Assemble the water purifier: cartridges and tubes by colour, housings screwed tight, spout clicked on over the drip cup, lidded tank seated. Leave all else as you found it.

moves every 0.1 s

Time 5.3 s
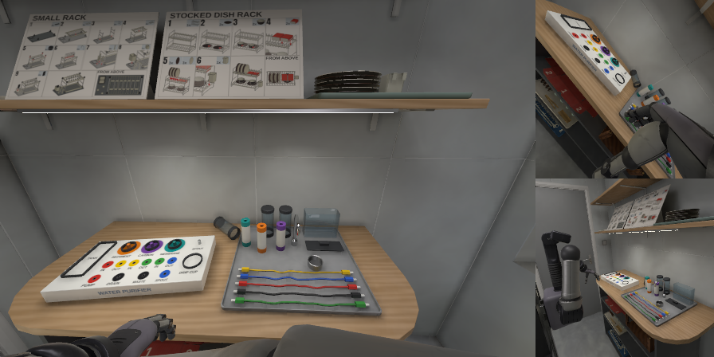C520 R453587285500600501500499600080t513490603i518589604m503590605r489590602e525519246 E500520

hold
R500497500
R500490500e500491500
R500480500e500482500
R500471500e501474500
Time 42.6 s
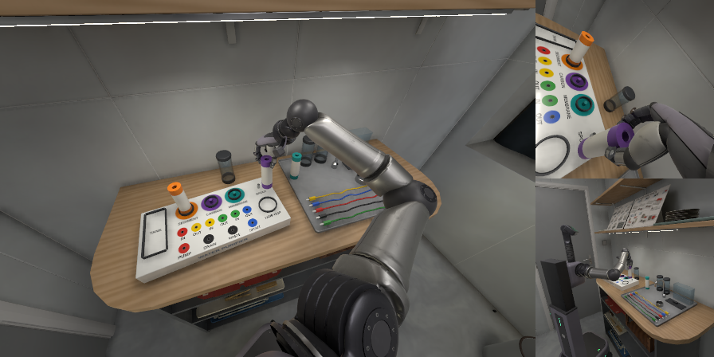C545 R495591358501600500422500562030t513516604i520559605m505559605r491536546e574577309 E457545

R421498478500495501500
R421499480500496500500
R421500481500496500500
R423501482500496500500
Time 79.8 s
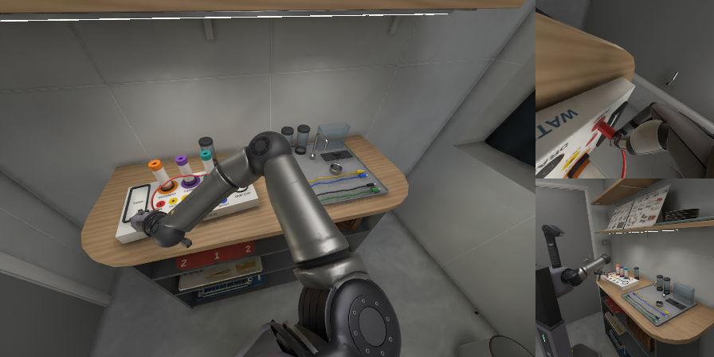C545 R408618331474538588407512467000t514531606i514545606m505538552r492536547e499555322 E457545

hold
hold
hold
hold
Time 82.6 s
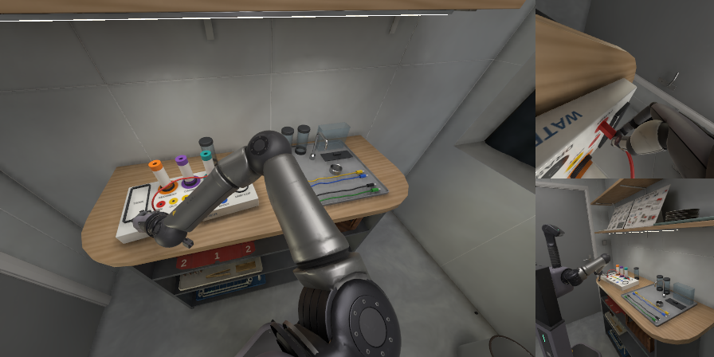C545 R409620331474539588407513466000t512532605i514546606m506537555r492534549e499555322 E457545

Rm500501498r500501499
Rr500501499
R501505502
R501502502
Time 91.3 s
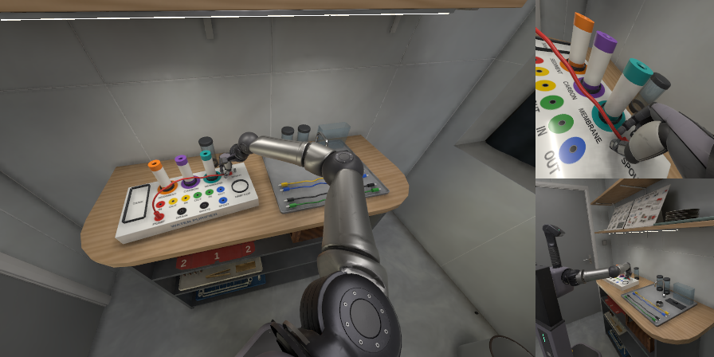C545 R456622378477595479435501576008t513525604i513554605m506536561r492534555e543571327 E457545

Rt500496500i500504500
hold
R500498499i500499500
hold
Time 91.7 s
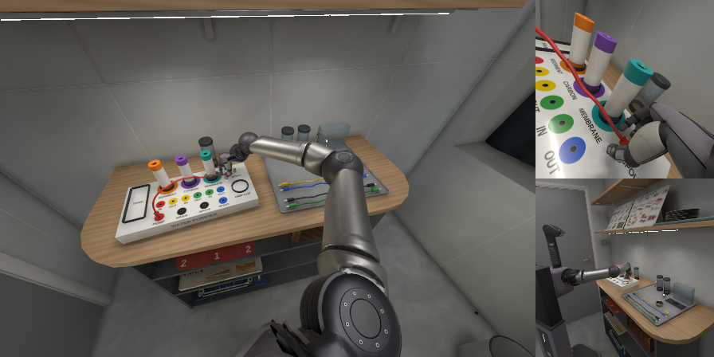C545 R456622378477595479435501576014t513521604i513558605m506536562r492534556e542571327 E457545

Rt500503500i500496500
Rt501512497i501490497m500500499r500500499
R500498499t500502500i500498500m500501500r499500500
Rt501512497i501489497m500501500r500500499
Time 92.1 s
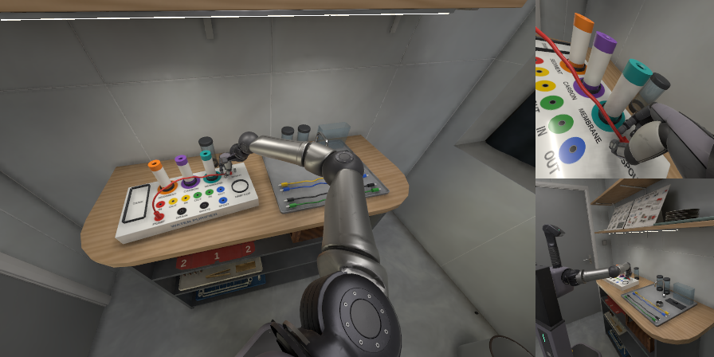C545 R456622378477595479435501576004t513527603i514552604m506536562r492534555e543571327 E457545

Rt503524490i504477490m500500498r500500498
Rt500502500i500499500m499500500r501500500
R500496500t499492502i499508502m499500501r500500501
R502491501t499490503i499509503
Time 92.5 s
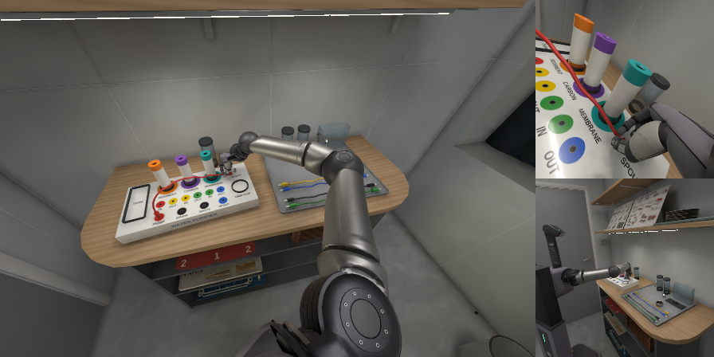C545 R456622378477595479435501576001t513530603i514550604m505537561r492534555e543571327 E457545

R503486503t499492502m500500501
R505481504t500497501i500502501
R505483503t500501500i500499500
R503488501
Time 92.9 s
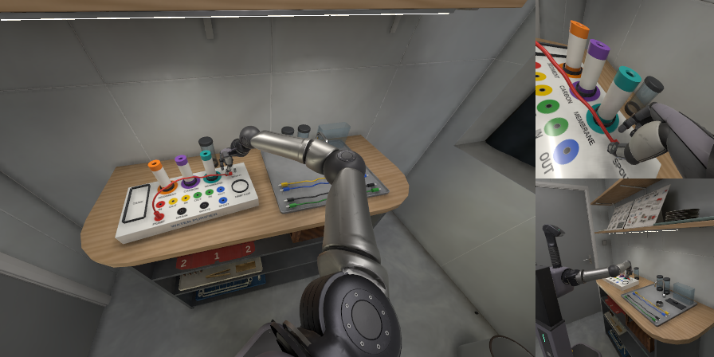C545 R457617380477595479435501576010t513523605i513556606m505537562r492534555e543570326 E457545

hold
R500497499
hold
hold
R498506497
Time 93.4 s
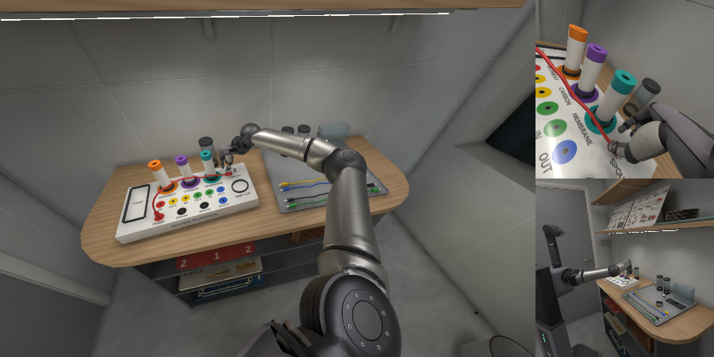C545 R458615380477595479435501576009t513524605i513555606m505537562r492534555e543569326 E457545

R496513495501499500500
R494518494
R494517494501499499500
R496512495
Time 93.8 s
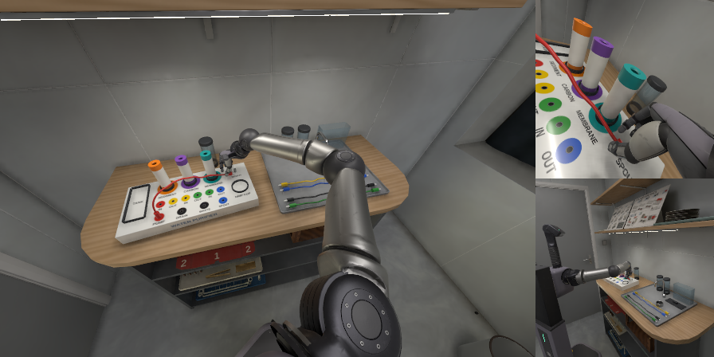C545 R456620379477595480435500576009t513524605i513555606m505537562r492534555e543570327 E457545

hold
R500502498500500500500
Rt500505500i500494500
Rt500506500i500493500
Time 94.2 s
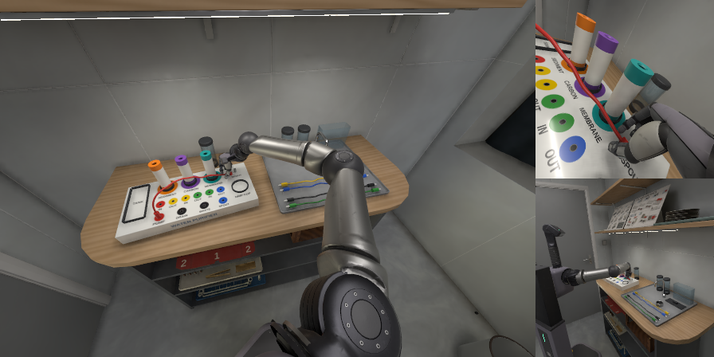C545 R456622378478595480434501576007t513525605i513554606m505537562r492534555e542571327 E457545

Rt500506500i501492500
Rt500506499i501492499
Rt500506500i501493499
Ri501493498
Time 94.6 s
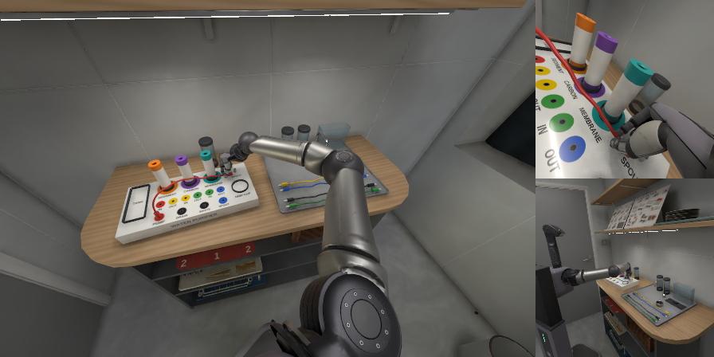C545 R456622378477595480435501576000t513530605i514546606m505537562r492534555e543571327 E457545

Rt500507499i501493498
Rt500507499i501495499
Rt502520492i504478491m500500499r500500499
Rt505536479i508463477m500500497r500500497
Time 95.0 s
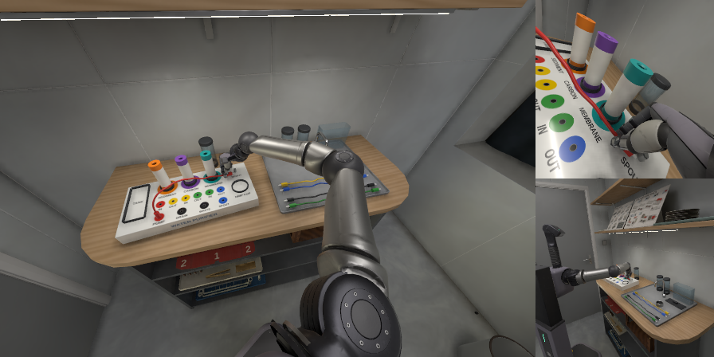C545 R456622378478595480435501576000t513533606i514546606m505537562r492534555e543571327 E457545

R499499499t507546467i511455464
Rt507545467m500500497
Rm500500497r500500498
Rt507542469r500500498
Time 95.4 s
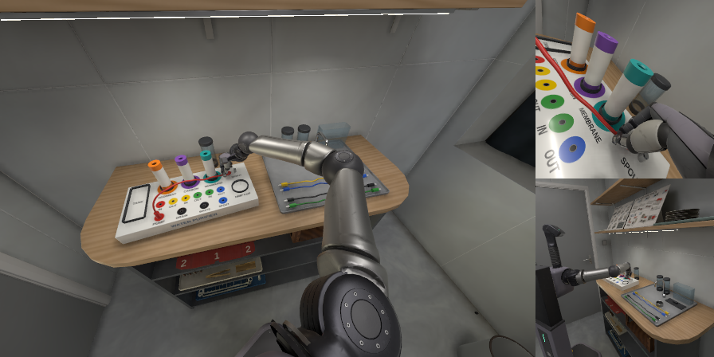C545 R456622378478595480435501576000t513536605i514543605m505537558r492534552e542571327 E457545

R500499499m500500497r500500498
Rr500500498
Rm500500498r500500498
Rt506538474i509462470
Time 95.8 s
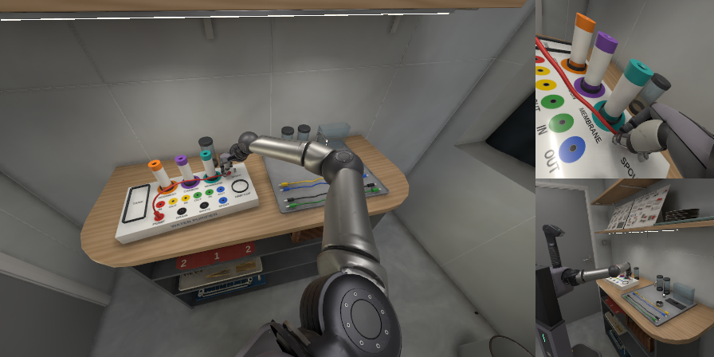C545 R456622378478595480435501576000t513536605i514543606m505537556r492534549e542571327 E457545

Rt502519489i504479488m500500502r500500502
Rt500494499i500504499m500500505r500499505
Rt499485500i498514500m500500505r500500506
Rt499485500i498518500m500500505
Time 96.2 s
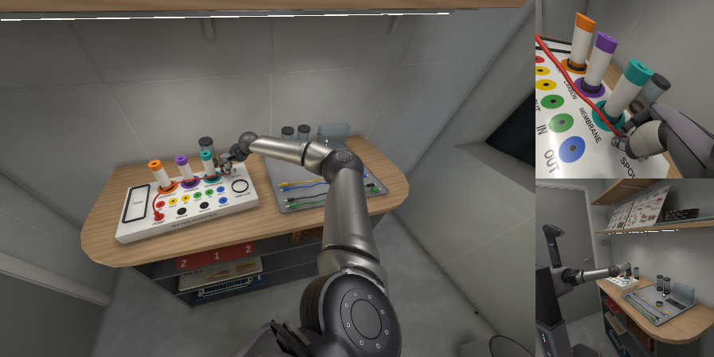C545 R456622378478595480435501576000t513530604i514548605m505537559r492533553e542571327 E457545

Rm500500502
Rt500496500i499504500m500500502
hold
Rt500501500
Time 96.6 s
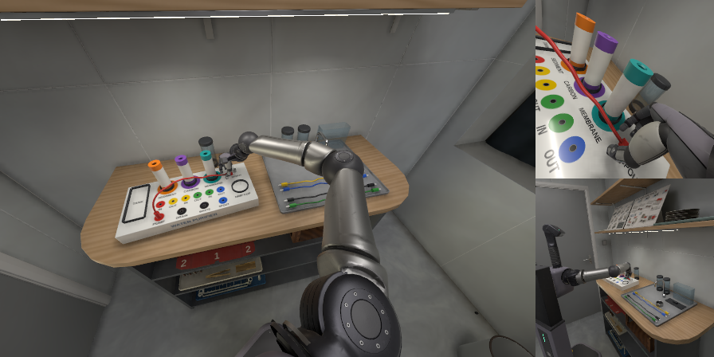C545 R456622378477595480435501576015t512520604i512559605m505537562r492534555e542571327 E457545

R500498499i500499500
Rt500502500
Rt501513497i502488497m500500499r500500499
R500498499t500503500i500497500m500501500r500500501
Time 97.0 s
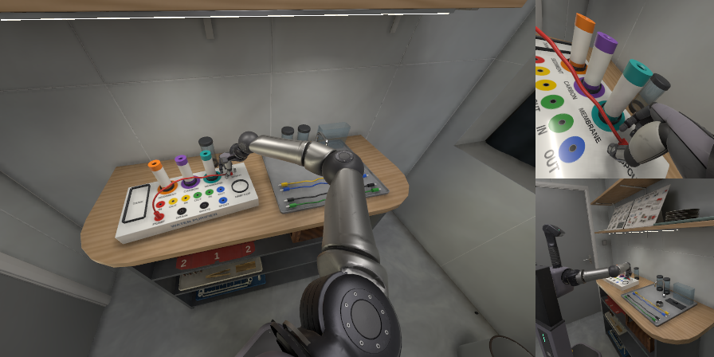C545 R456622378478595480435501576010t513524604i513556605m505537562r492534555e542571327 E457545

Rt501511497i501490497m500500499r500500499
Rt503524490i504477490m500500498r500500498
Rt501503499i501496499m500499500r500500499
R500496499t500506498i501494498m500500498r500500498
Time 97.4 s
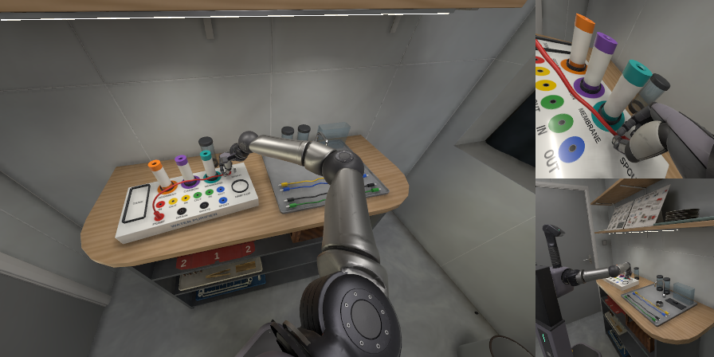C545 R456621378478595480435501576000t514533602i514547603m505537561r492534554e542571327 E457545

R502491501t500504499i500496499m500500497r500500498
R503485502t500501500i500499500
R505481504t500499501i500501501m500500497r500500498
R504482503t500499501m500500497r500500498
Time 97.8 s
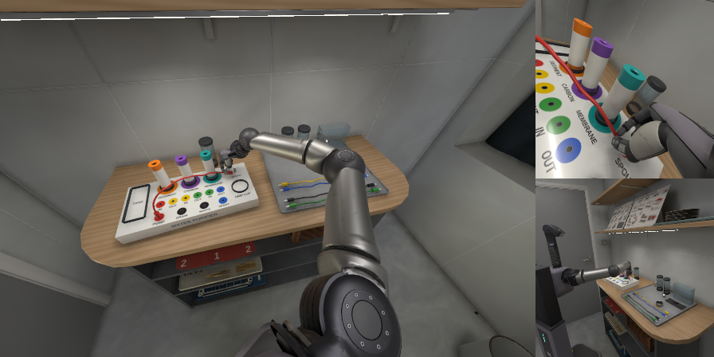C545 R457618379478595480435501576000t513532603i514547603m505537558r492534552e543570326 E457545

Rt500498501i500502501r500501498
R501494500t500492502i499507502m500500505r500500505
Rr500500505
Rt499495501
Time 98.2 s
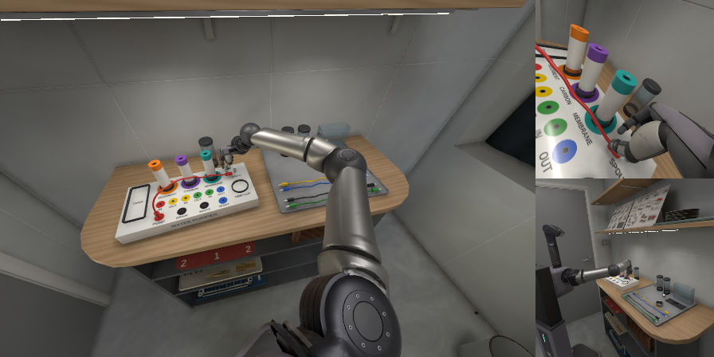C545 R458615380478595480435501576006t513526604i513553605m505536560r492534554e543569326 E457545

hold
Rm500500501
hold
hold
R500499498
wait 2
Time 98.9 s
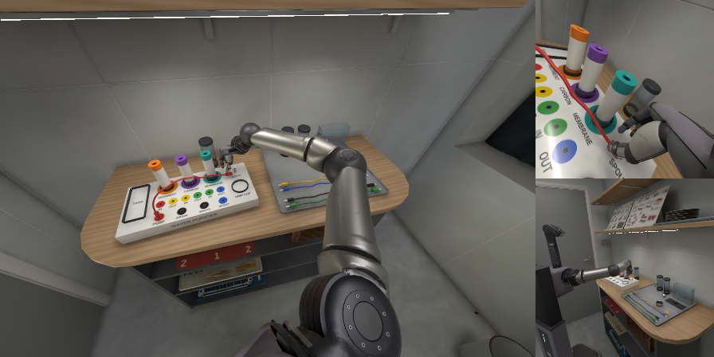C545 R458615380477595480435501576008t512524605i513554606m505537562r492534555e543569326 E457545

hold
R498506497
R496513495501499501500
R494519494
